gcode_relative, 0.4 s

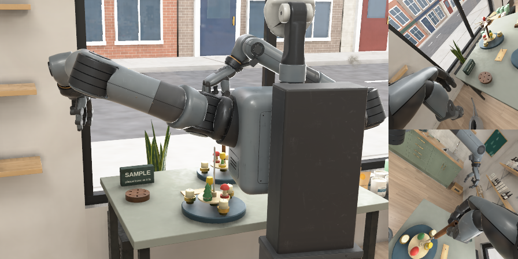R 427 108 359, 0 1 -100, -1 100 1, 6, tips 17 35 123, 24 58 125, 6 57 124, -14 43 56. L 459 529 312, 0 0 -100, -96 27 -1, 48, tips 17 -15 124, 26 -79 125, 6 -79 125, -13 -40 67. Base. Camera -1096 447 670, 96 -17 -24, -17 -98 1

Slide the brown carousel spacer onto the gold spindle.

T1 G91 G1 X2.6 Y-1.7 Z-19.4 A1.8 B1.0 C0.5 S0.0
T2 G91 G1 X0.0 Y0.0 Z0.0 A0.0 B0.0 C0.0 S48.0
